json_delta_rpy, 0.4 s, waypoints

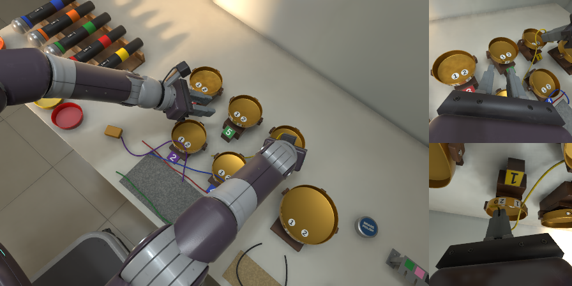R 778 -185 105, 64 1 -77, -32 91 -25, 3. L 694 44 128, 71 -42 -57, -51 -86 0, 30. Camera 401 -199 749, 34 22 -91, 71 -69 10

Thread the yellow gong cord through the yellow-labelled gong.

{"right": {"position": {"x": -2.5, "y": -2.4, "z": -7.5}, "rotation": {"roll": 0.0, "pitch": 0.2, "yaw": 0.4}, "grip": 0.00}, "left": {"position": {"x": 0.3, "y": -0.3, "z": -0.2}, "rotation": {"roll": 0.0, "pitch": 0.0, "yaw": -0.1}}}
